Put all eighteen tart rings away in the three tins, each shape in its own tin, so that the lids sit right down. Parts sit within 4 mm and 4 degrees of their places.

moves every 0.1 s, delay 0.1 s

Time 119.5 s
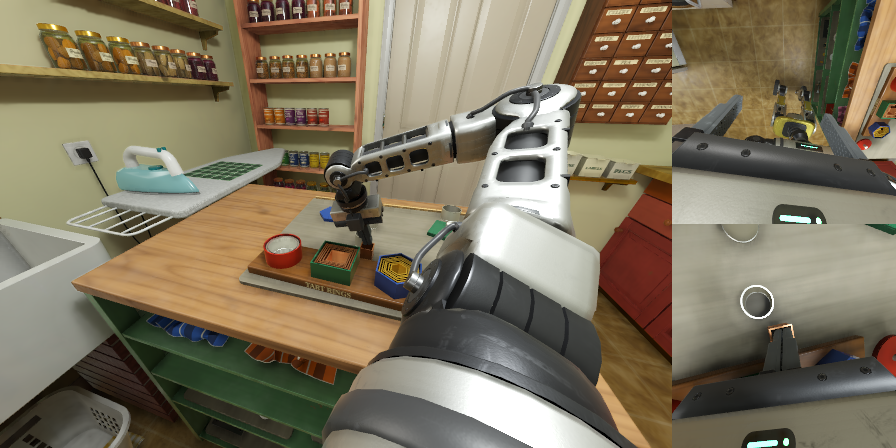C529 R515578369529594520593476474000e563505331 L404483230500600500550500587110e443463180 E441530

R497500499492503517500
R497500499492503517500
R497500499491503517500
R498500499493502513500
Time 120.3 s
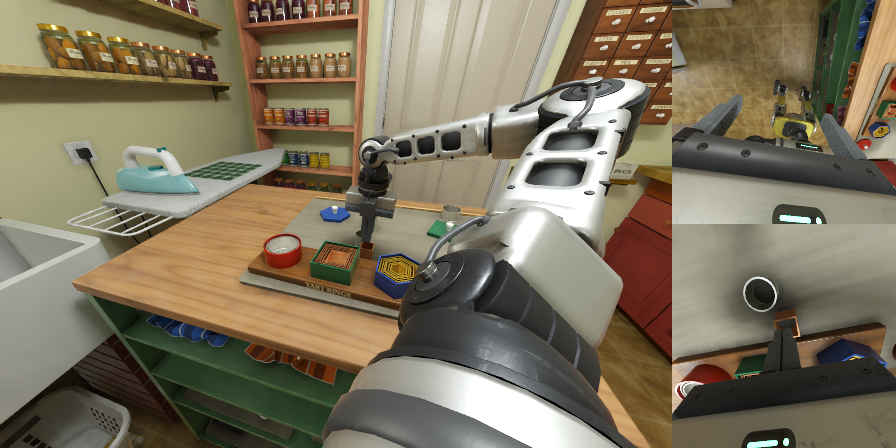C529 R513578369497600501595504470000e570506325 L404483230500600500550500587110e443463180 E441530

hold
R502505499
R504511499499499500500
R503516500
R501517500
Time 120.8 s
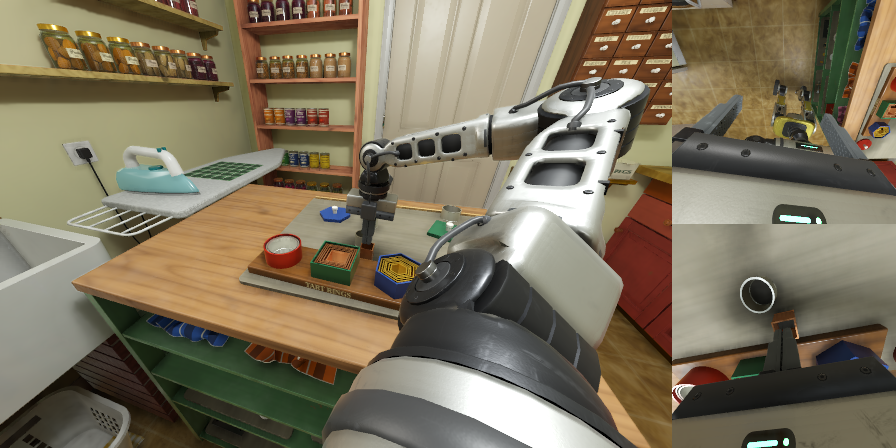C529 R514580369497600501596503471000e570506325 L404483230500600500550500587110e443463180 E441530

R500515500
R500510500500500500510
R500505500
hold
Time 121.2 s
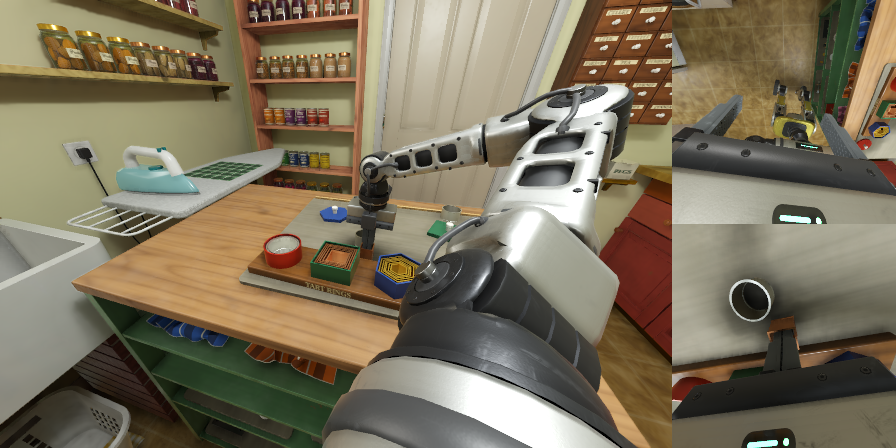C529 R514586369497600500596503471000e569507326 L404483230500600500550500587110e443463180 E441530

hold
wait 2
R500477500
R499456499
R491453492e504492491
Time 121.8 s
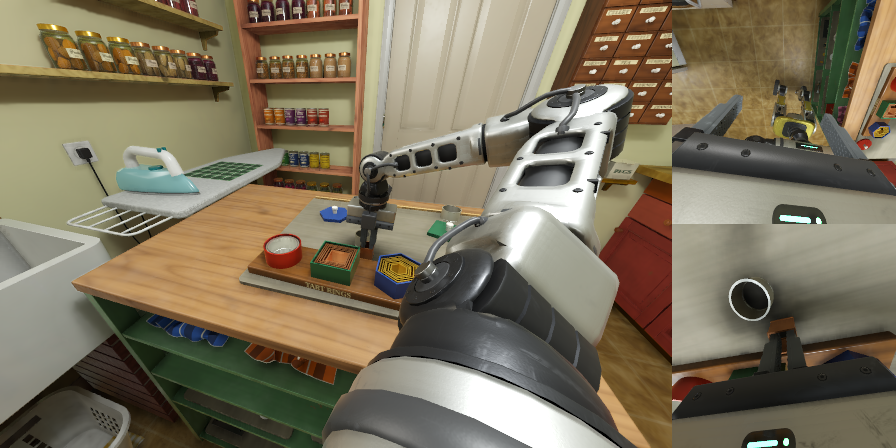C529 R514583368497600500596503471010e569506325 L404483230500600500550501587110e443463180 E441530

R481464483e501497497
R470478473500501500500
R463490466
R464496467
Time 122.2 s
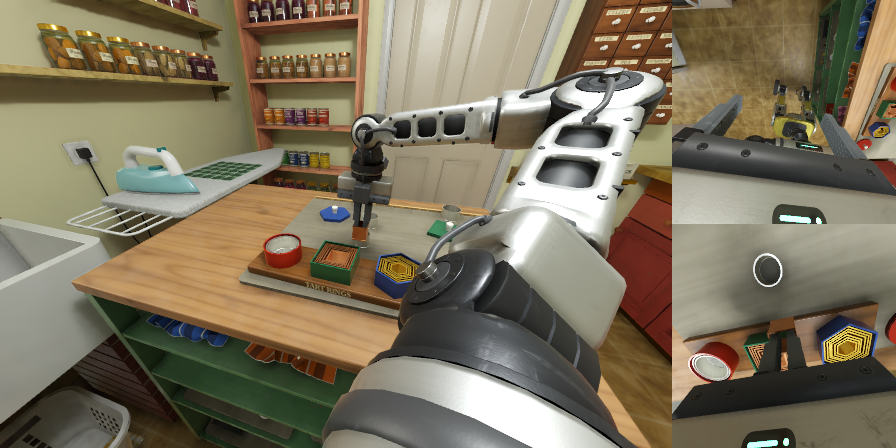C529 R504566360497600501595504470010e568504325 L404483230500600500550501587110e443463180 E441530

R471499473
R483506484
R494511495
R499509500
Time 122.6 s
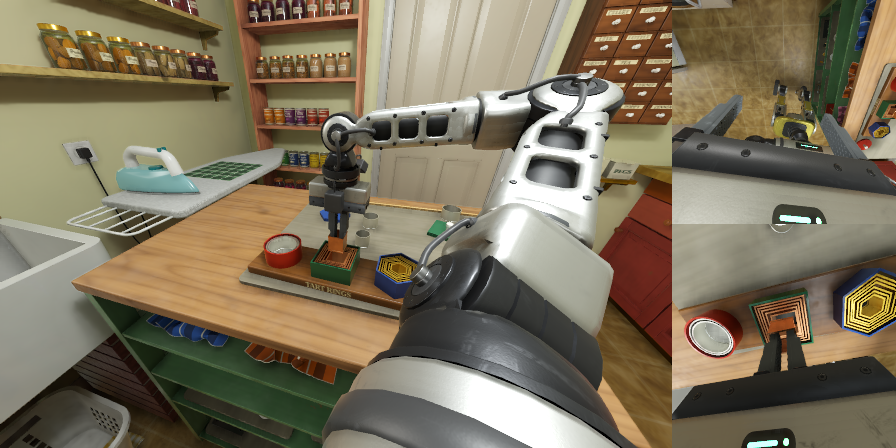C529 R494567350497600501595503470010e565505329 L404483230500600500550500587110e443463180 E441530

hold
hold
hold
R501504500500500499500
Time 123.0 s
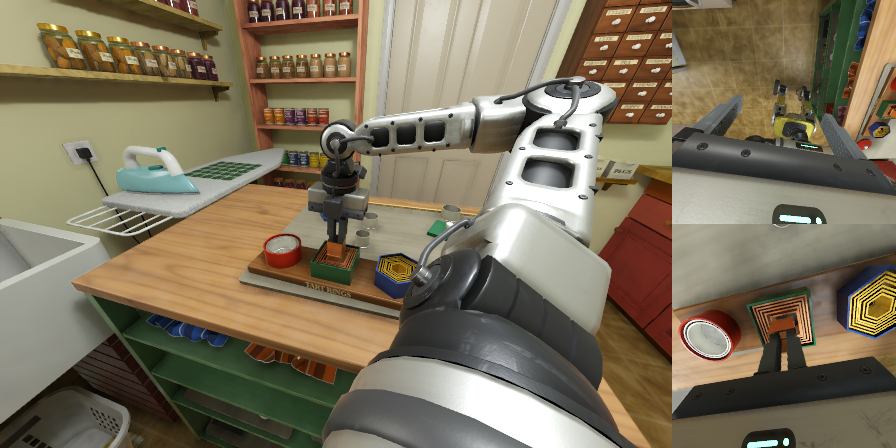C529 R494569350497600501595503470010e565505329 L404483230500600500550500587110e443463180 E441530

R502509500499501499500
R502521499
R501529500
R500524500
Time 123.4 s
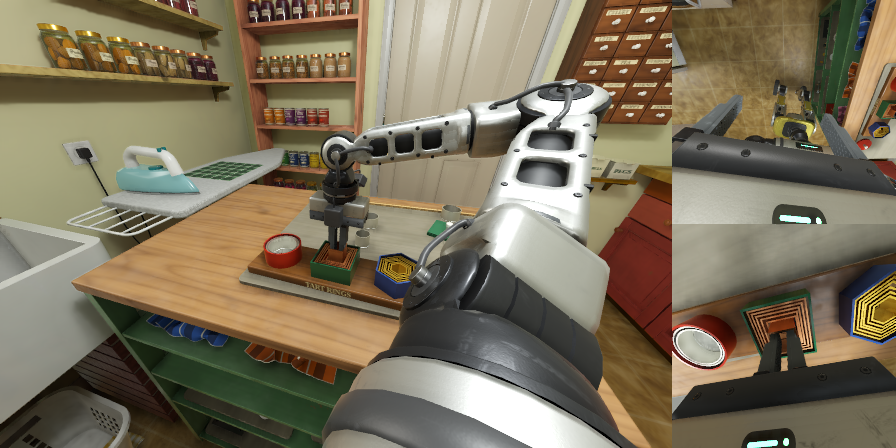C529 R495577350498600500595502469010e564507330 L404483230500600500550500587110e443463180 E441530

R500513500
R500505500
hold
hold
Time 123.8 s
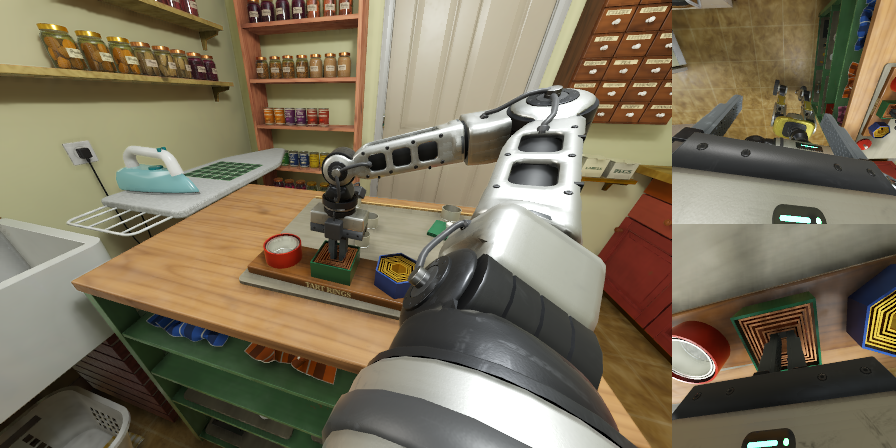C529 R495580350497600500595502469010e564508331 L404483230500600500550500587110e443463180 E441530

R496500506
R492499510
R492500501
R495500488
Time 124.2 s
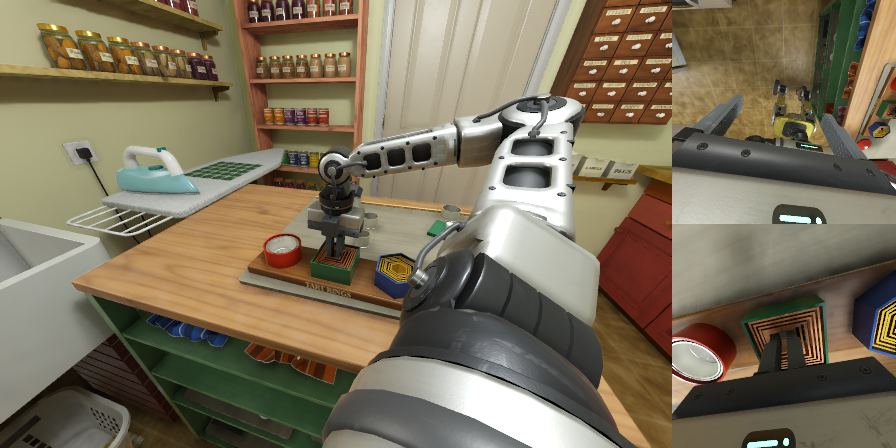C529 R493580352498600500595502469010e562510333 L404483230500600500550500587110e443463180 E441530

R505499486
R513499492
R513500504
R508500513
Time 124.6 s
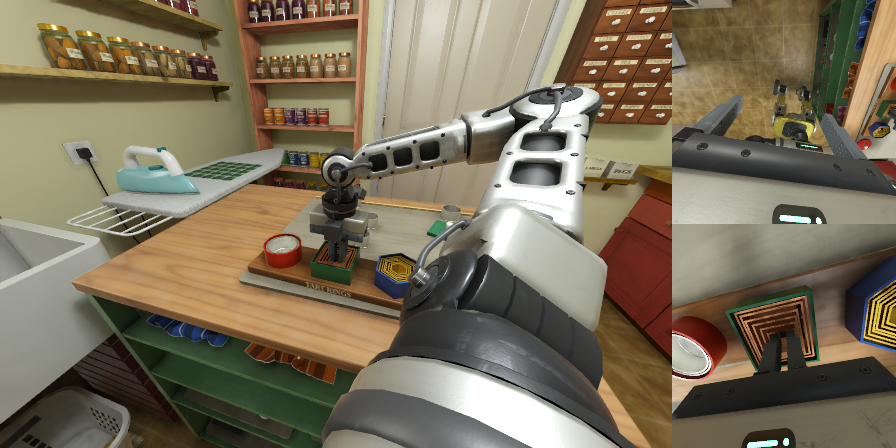C529 R496580349498600500595502469010e564506330 L404483230500600500550500587110e443463180 E441530

R497500511
R489500504
R490500497500500499500
R495500492
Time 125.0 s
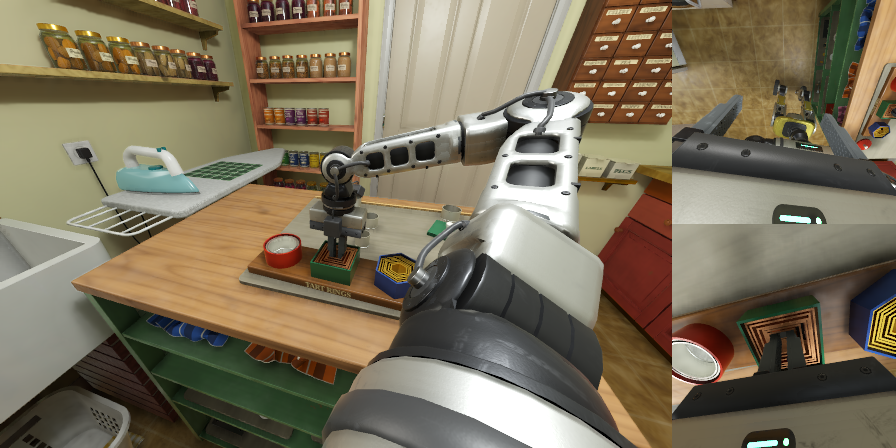C529 R494580351498600500595502469010e563508332 L404483230500600500550500587110e443463180 E441530

R502500493
R507500496
R507500502
R504500506
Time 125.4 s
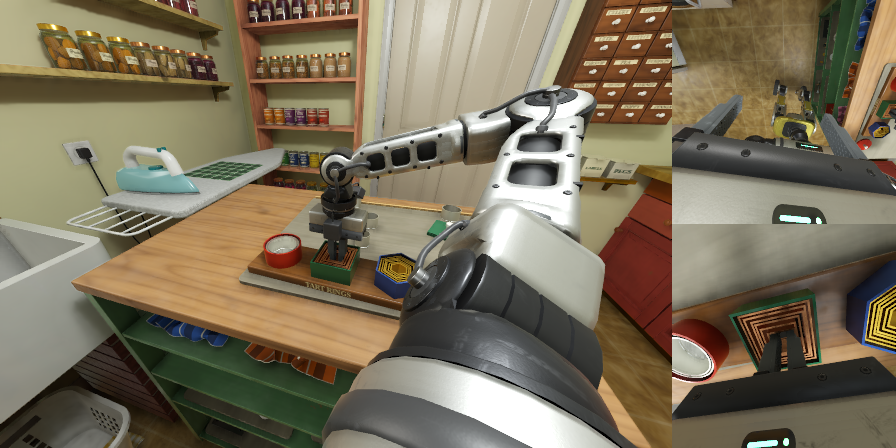C529 R495580349498600500595502469010e563507331 L404483230500600500550500587110e443463180 E441530

R499500505
R496500500
R496500498
R498500499
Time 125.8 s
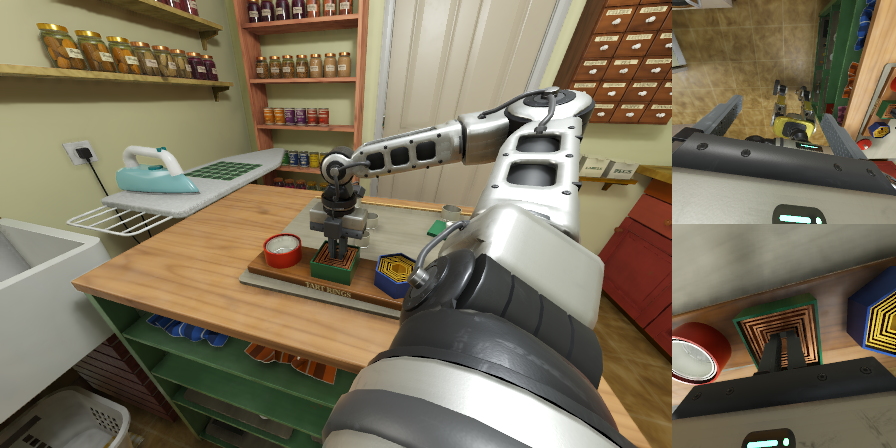C529 R494580350498600500595501469010e563508331 L404483230500600500550500587110e443463180 E441530

hold
hold
R500500500500500500495
R500500500500500500495
hold
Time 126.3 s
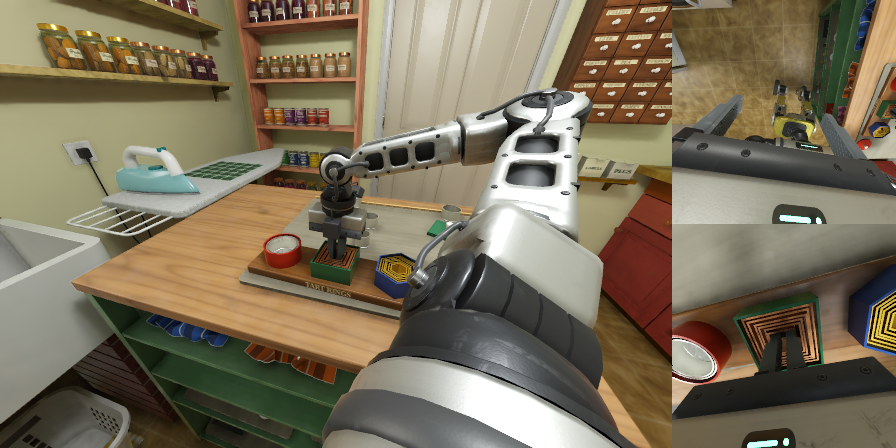C529 R494580350498600500595501469000e563508332 L404483230500600500550500587110e443463180 E441530

hold
R500490500
R500473500
R507470505501500500500e507493491
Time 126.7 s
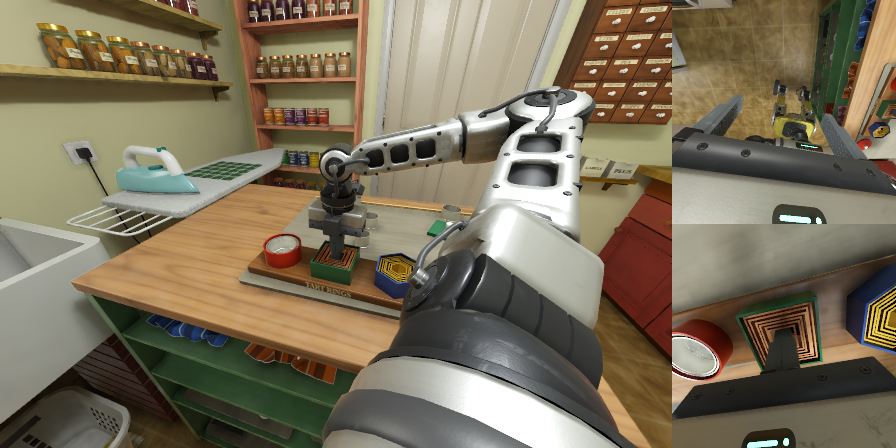C529 R494575350498600500595502469000e563507331 L404483230500600500550500587110e443463180 E441530

R519483513502499499500
R531495522504499499519
R540499529505500498500
R545499532506500498500
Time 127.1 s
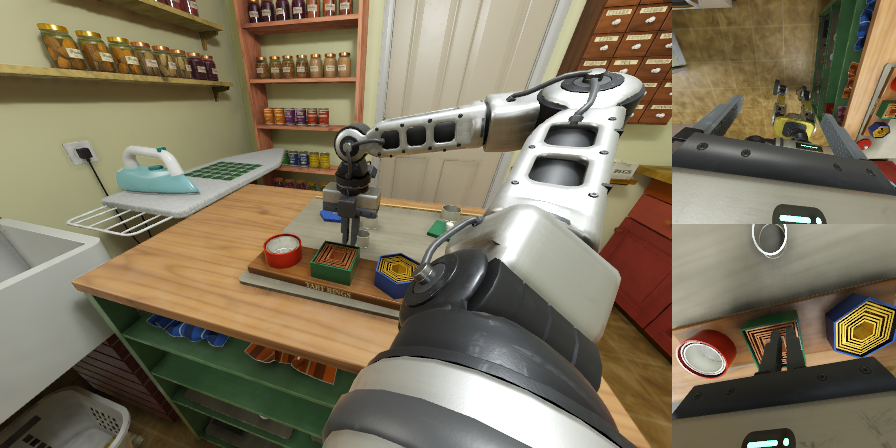C529 R504571357499600504595502470019e567504326 L404483230500600500550500587110e443463180 E441530

R546499533506500498500
R546499534506500497500
R546500534506499497500
R546501533507499498500
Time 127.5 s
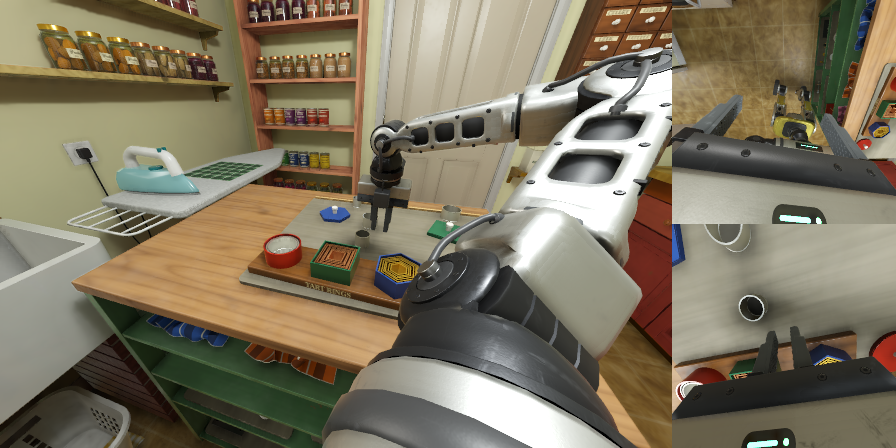C529 R523570372502599513596501470019e573500317 L404483230500600500550500587110e443463180 E441530

R546501532507500498500e508504492
R546501533506500497500e506507497
R545502533506500497500
R545503533506500497500
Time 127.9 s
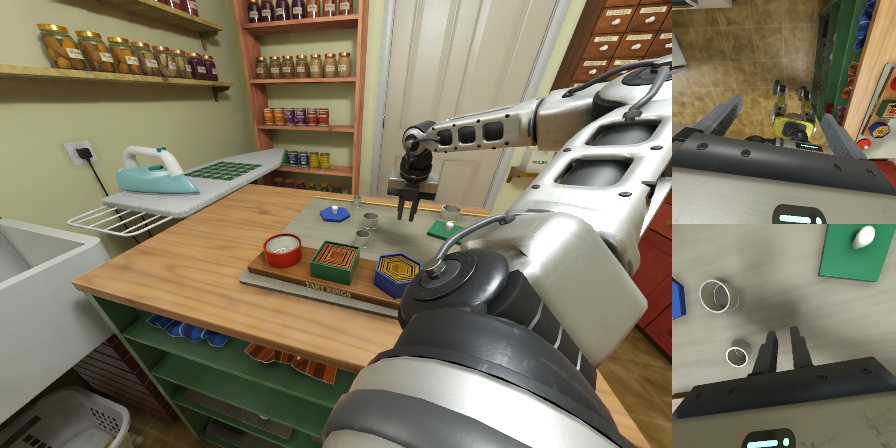C529 R543571387505597522596501471019e576502314 L404483230500600500550500587110e443463180 E441530

R545503533506500498500
R545504533506500498500
R545505533507499497500
R545505534507499497500
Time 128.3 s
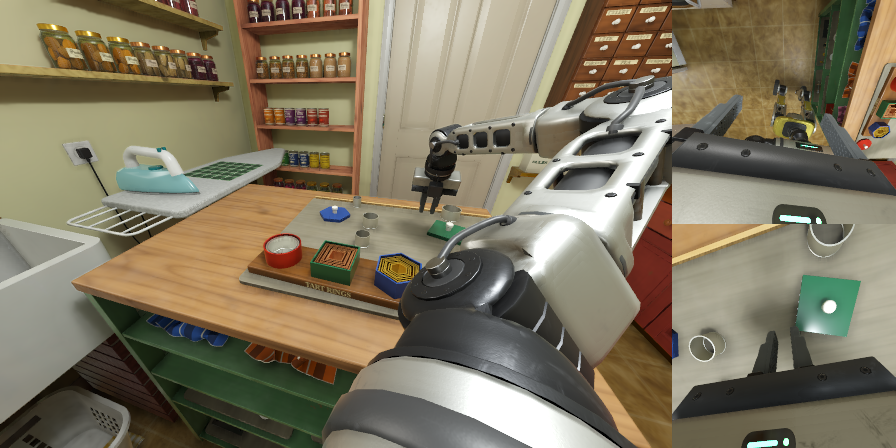C529 R565573403508595531596501472019e577507317 L404483230500600500550500587110e443463180 E441530

R545505533506500498500
R544506533506500498500
R544507534507500497500
R538507529506500498500
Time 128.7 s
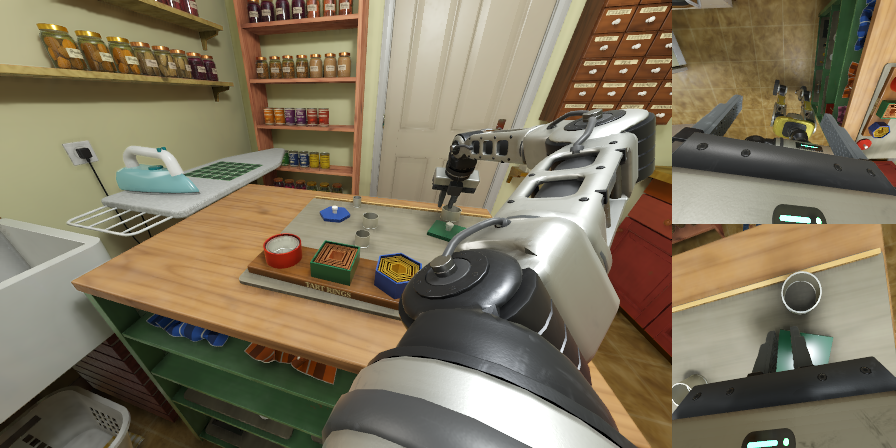C529 R582575416511592539596500472019e576513322 L404483230500600500550500587110e443463180 E441530

R527505521504500499500
R515502512502500499500
R505501505501500499500
hold
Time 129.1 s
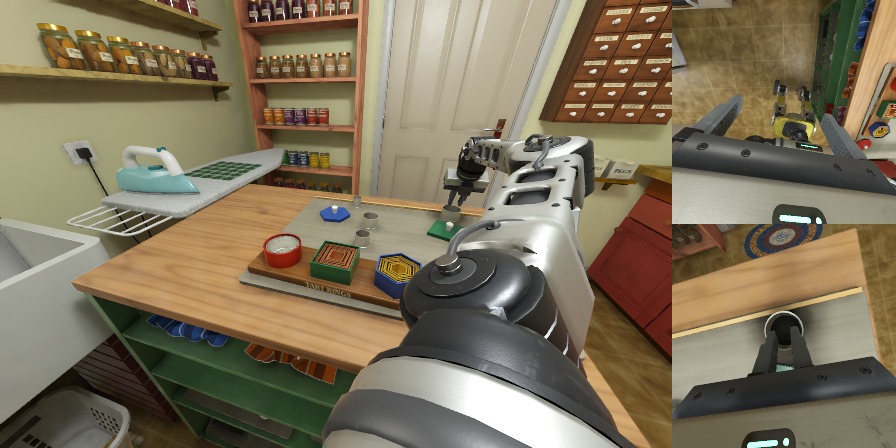C529 R593576424512589543596500473019e571521329 L404483230500600500550500587110e443463180 E441530

hold
hold
R501514505
R502526509
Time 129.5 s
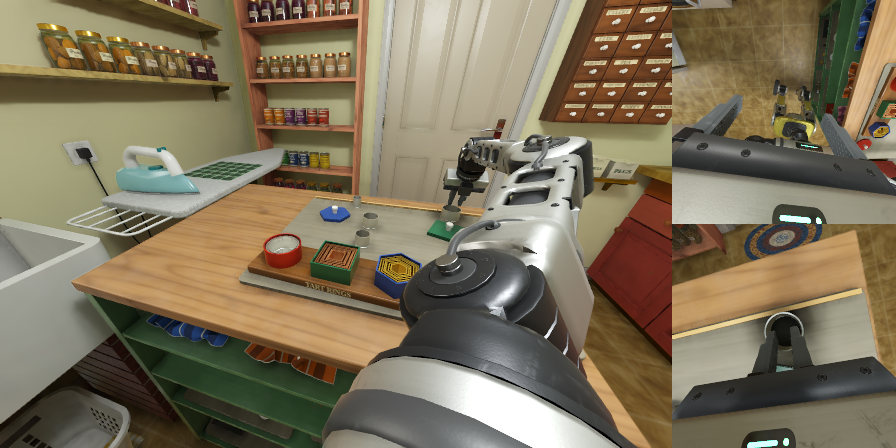C529 R593577424513589544596500472019e571522330 L404483230500600500550500587110e443463180 E441530

R501523508
R501512504500500500515
hold
R500501500
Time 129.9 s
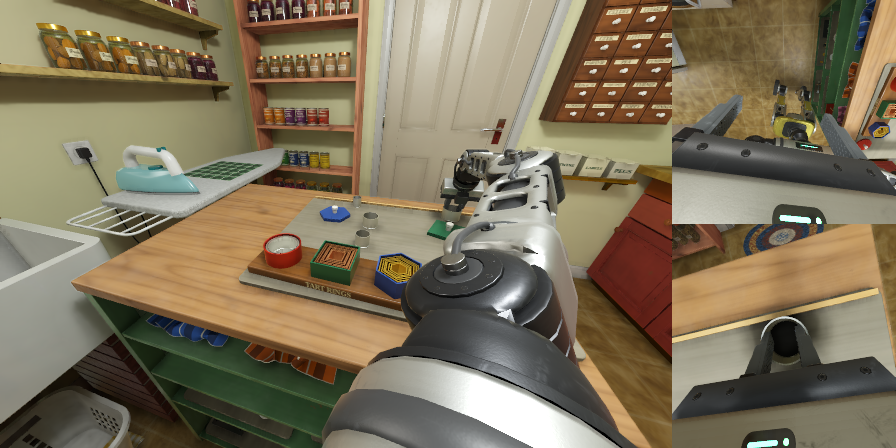C529 R594585427513589544596500473033e567528334 L404483230500600500550500587110e443463180 E441530

hold
hold
hold
R500478500
R498459500
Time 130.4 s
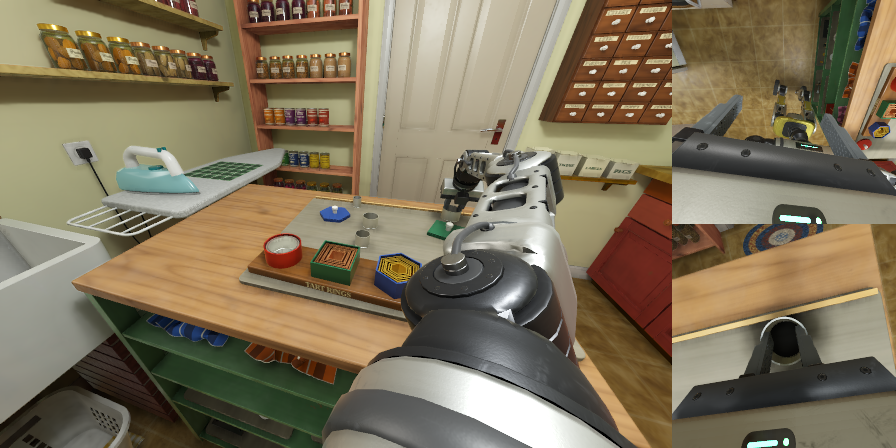C529 R593582427512589543596500473033e567526334 L404483230500600500550501587110e443463180 E441530

R489465494500496500500e511484487
R474484488500490500500e520483478
R463493482500485500500e524482471
R455494478500482500500
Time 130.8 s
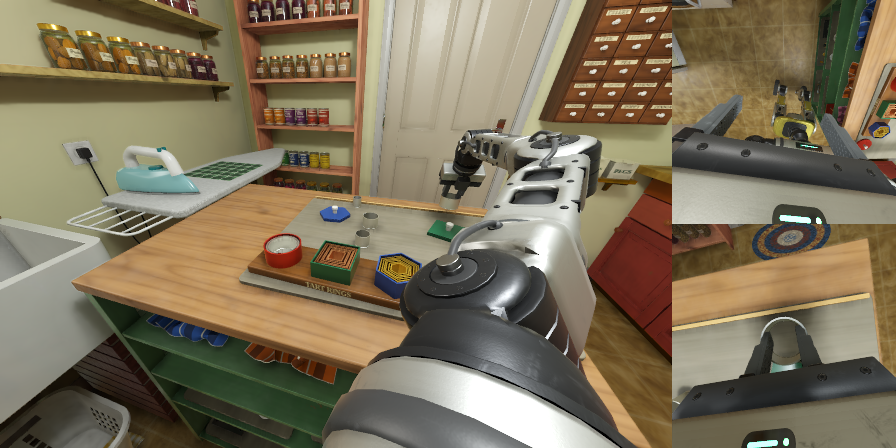C529 R584572422507589545599499486033e574519326 L404483230500600499550501587110e443463180 E441530

R450494476500481501500
R449494476500480501500
R449495477500480500500
R450495477500480500500
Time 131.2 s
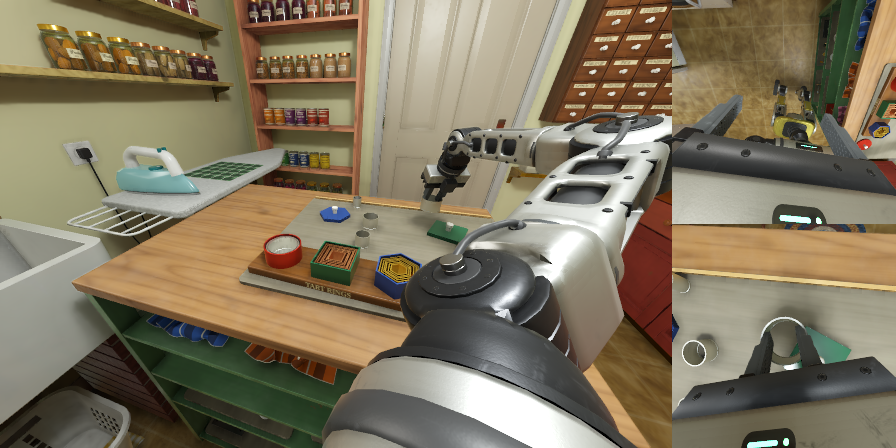C529 R565570413496589545599499511033e579514318 L404483230500600500550501587110e443463180 E441530

R450495476499481501500e506499490
R450495476499481501500
R450496477500480500500
R449496477500480500500
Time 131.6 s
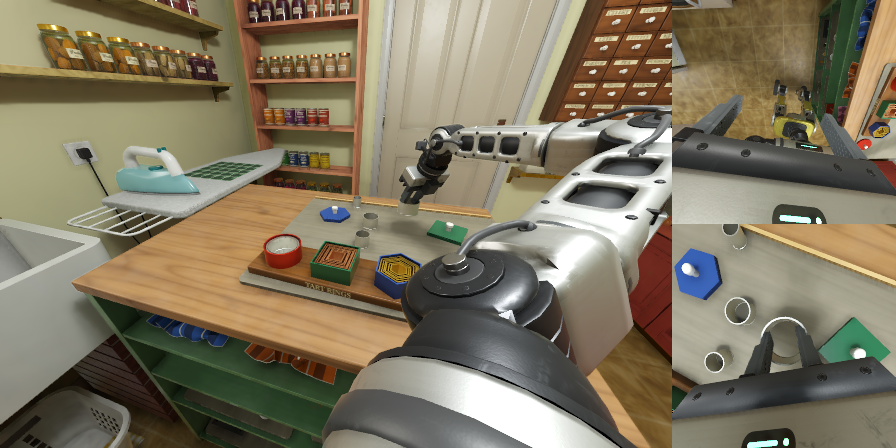C529 R544567402483589542592499539033e582512313 L404483230500600500550501587110e443463180 E441530

R449497477499481501500
R450497477499481501500
R450497477500480500500
R450498476500480500500e495507511
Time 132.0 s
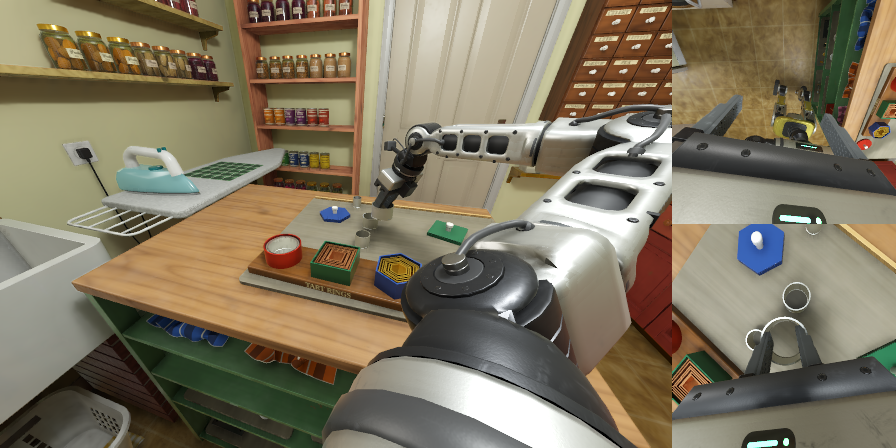C529 R522566392472589535577500564033e581512314 L404483230500600500550501587110e443463180 E441530

R450498476500481500500e493510515
R450498477500481501500
R450499477499481501500
R450500476499481500500
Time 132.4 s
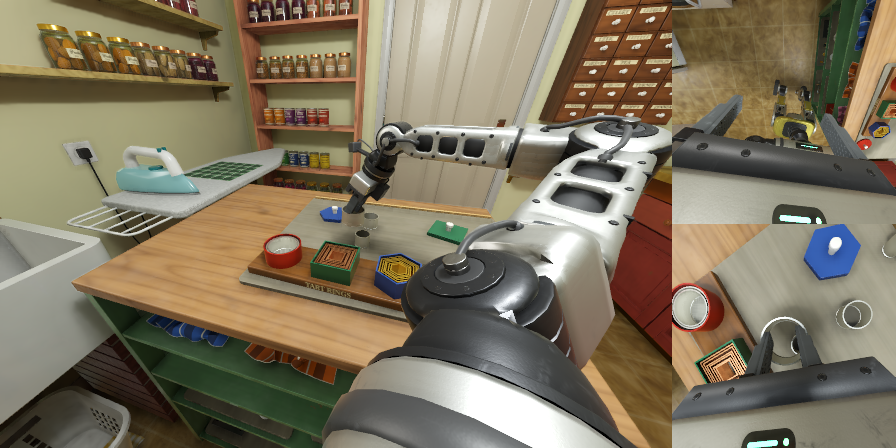C529 R498565380462589524553500585033e576517323 L404483230500600500550501587110e443463180 E441530

R450500477500481500500
R450500477500481500500
R450500476500481500500
R452500477500481501500
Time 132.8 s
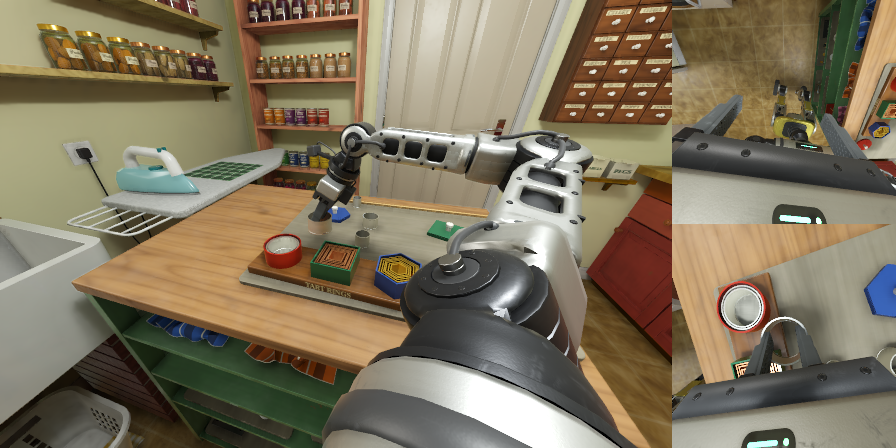C529 R479565370457589513530500596033e569521331 L404483230500600500550500587110e443463180 E441530

R463500483500485501500
R476501489500491500500
R488507495500496500500
R497512498
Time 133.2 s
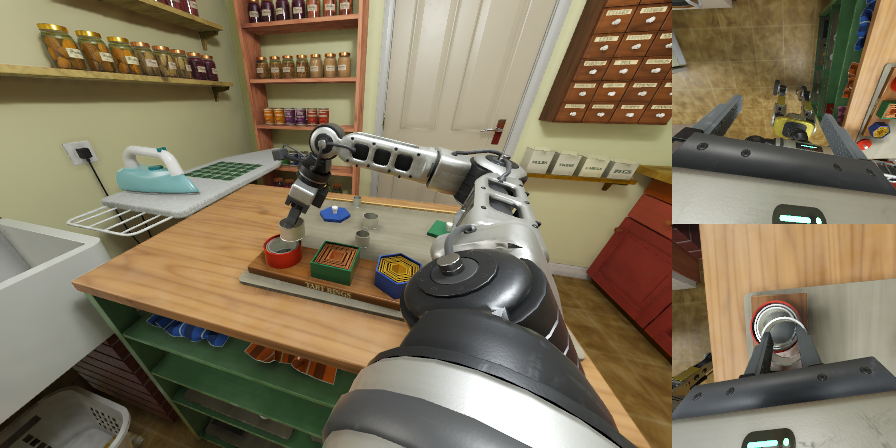C529 R464566363455589505511500599033e557531341 L404483230500600500550500587110e443463180 E441530

R500509500
hold
hold
hold
R493499496501500501500
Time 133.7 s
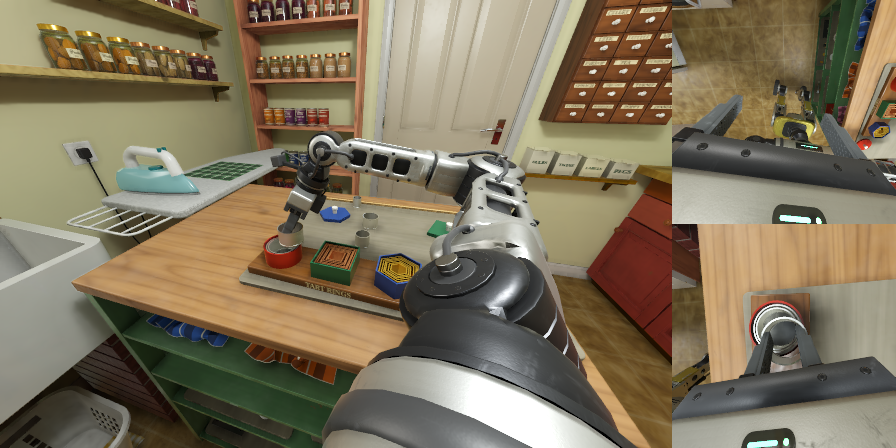C529 R464569363455589505511500599033e558530341 L404483230500600500550500587110e443463180 E441530

R486498493502500501500
R486499493
R491502496
R497504498
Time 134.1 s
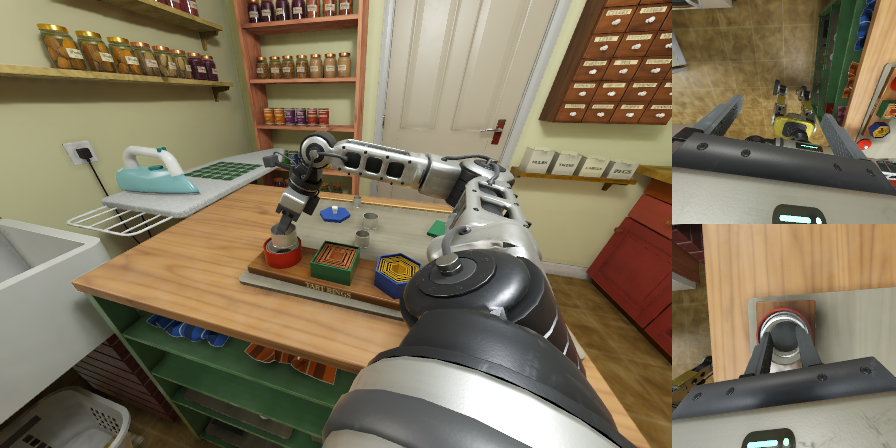C529 R460568361454589506511498599033e554533343 L404483230500600500550500587110e443463180 E441530

R500507499
R500518500
R500529500
R500525500
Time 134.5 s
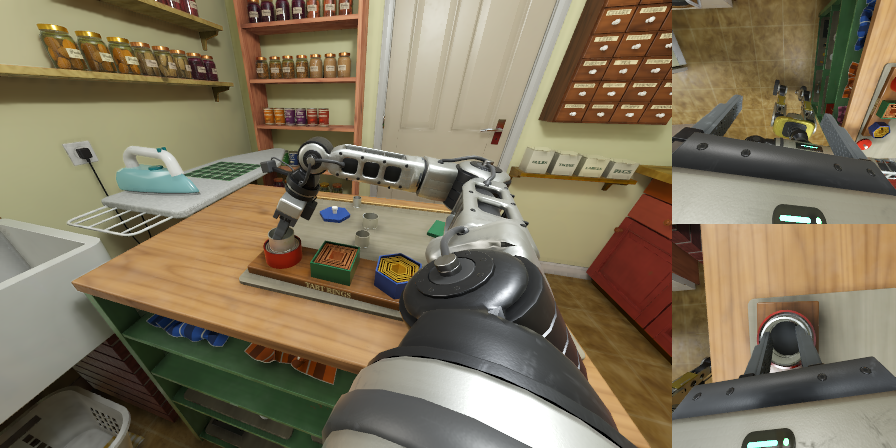C529 R459572361454589507511498599033e554533342 L404483230500600500550500587110e443463180 E441530

R500513500
R500505500
hold
hold
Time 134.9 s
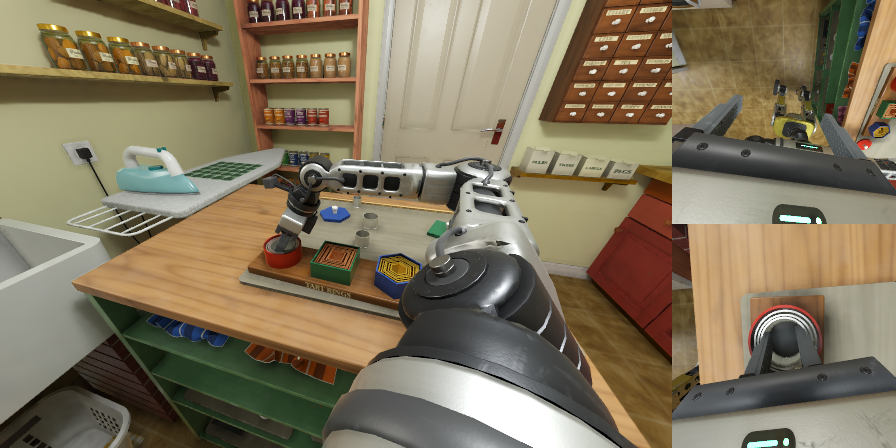C529 R459580361454589507511498599033e555533342 L404483230500600500550500587110e443463180 E441530

hold
R501501500500500500490
hold
R500500500500500500497
hold
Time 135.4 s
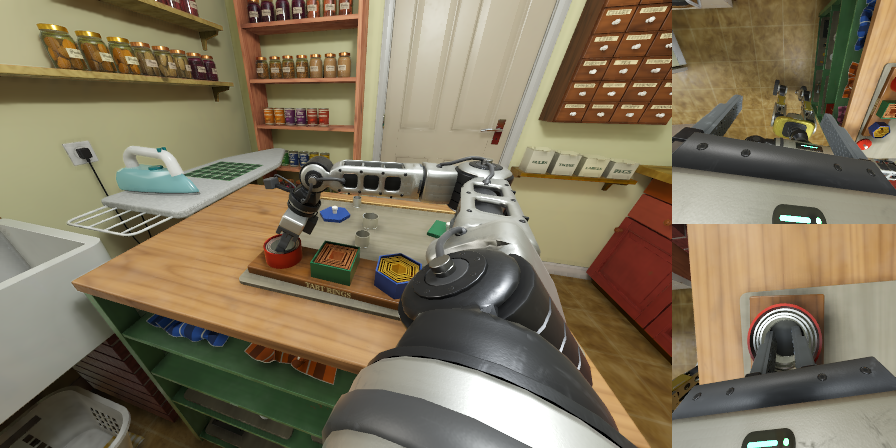C529 R459580361454589506511498599020e555533342 L404483230500600500550500587110e443463180 E441530

R499489500
R500472500
R509469507499500498500
R523482519499500495500
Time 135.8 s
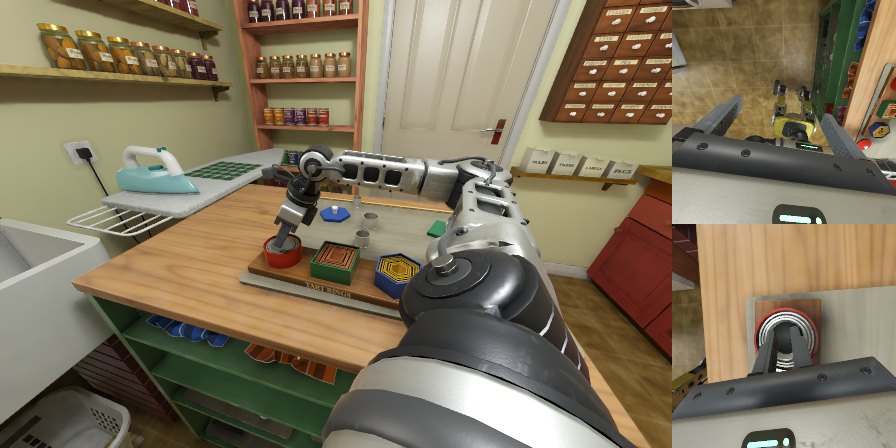C529 R460572361454589506510498599020e555533342 L404483230500600500550500587110e443463180 E441530

R536495528499500492494
R542500533498500491500
R544502535498500490500
R545503535498500490500
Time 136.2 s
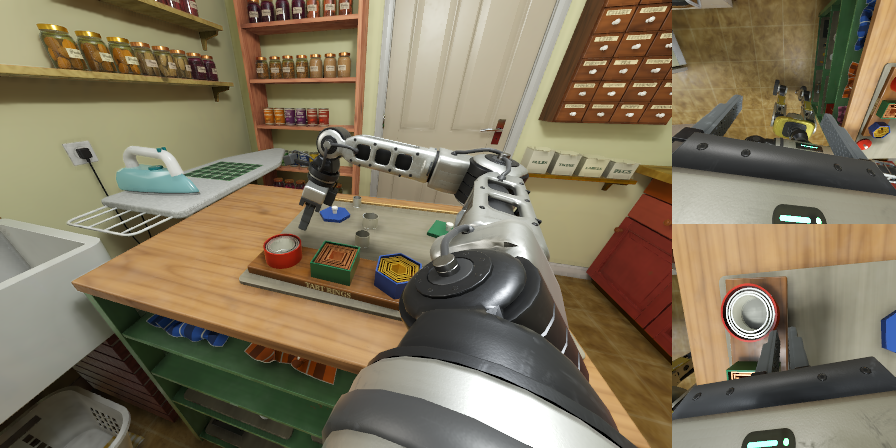C529 R477570376467594504510499599014e559529340 L404483230500600500550500587110e443463180 E441530

R545504535498500490500
R544505535499500490500
R543506535499500490500
R543507535499500490500
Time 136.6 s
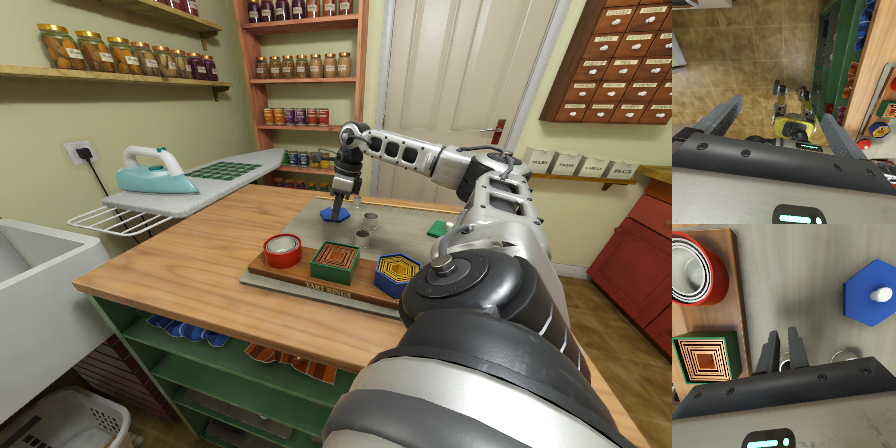C529 R496572391481598502510500599014e558530340 L404483230500600500550500587110e443463180 E441530

R544509535499500490500
R544510535499500490500
R541510532498500490500
R535510528499500491500
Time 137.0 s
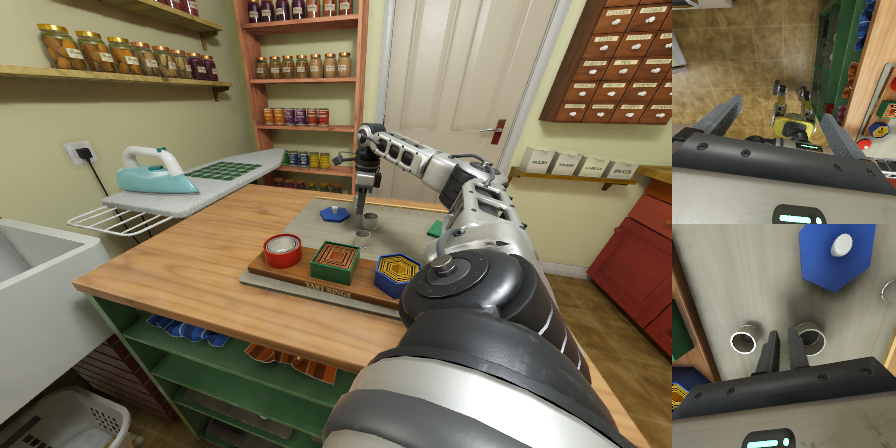C529 R513575404493600499510501599014e553533343 L404483230500600500550500587110e443463180 E441530

R524508519500500494500
R510503509
R502500503
hold
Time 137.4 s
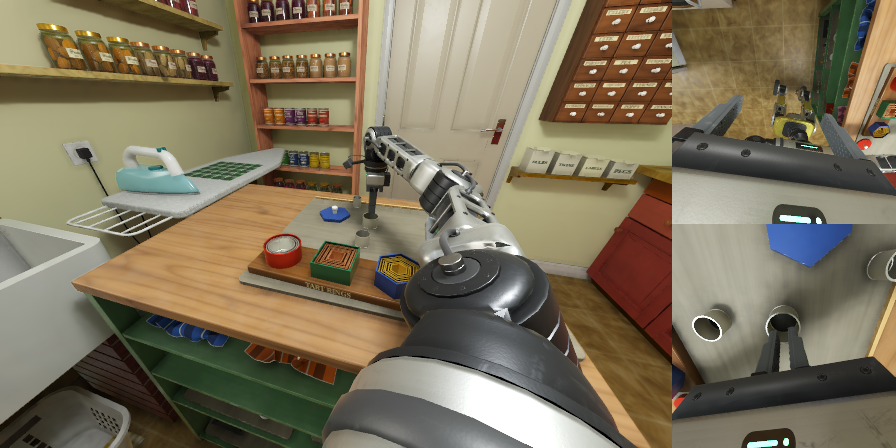C529 R521578411499600498510502599014e546538346 L404483230500600500550500587110e443463180 E441530

R500500500500500499500
hold
hold
R499514500
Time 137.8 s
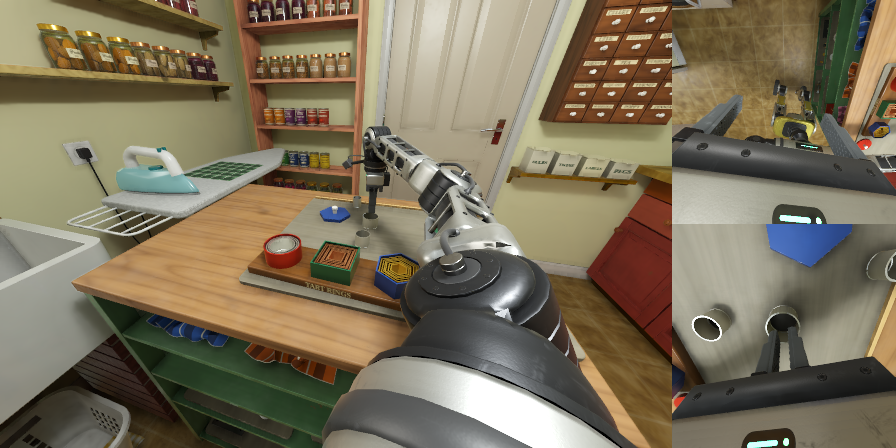C529 R521578411500600498510502599014e546538346 L404483230500600500550500587110e443463180 E441530

R499525500
R500522501
R500512501500500501513
R499505500
